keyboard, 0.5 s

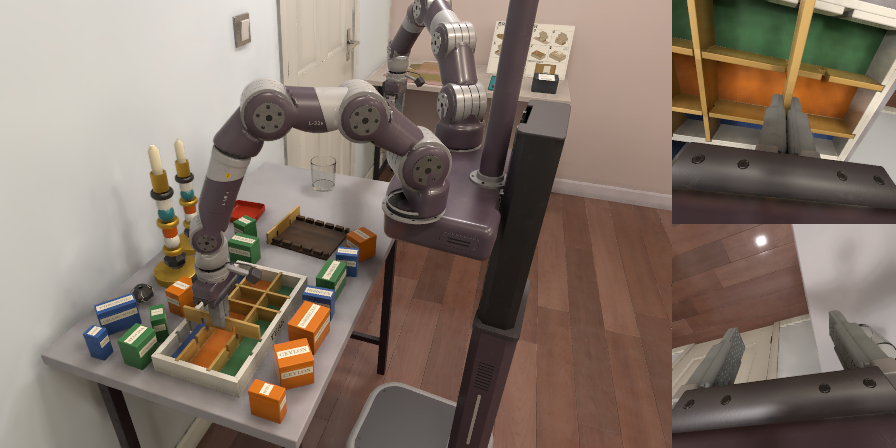R 210 574 1653, 0 100 0, -42 0 -91, 94. L -246 735 788, 0 100 1, -33 1 -94, 6. Base. Camera 813, 0 53 85, 100 -1 0

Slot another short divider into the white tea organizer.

L> d1 f28 w1 x6
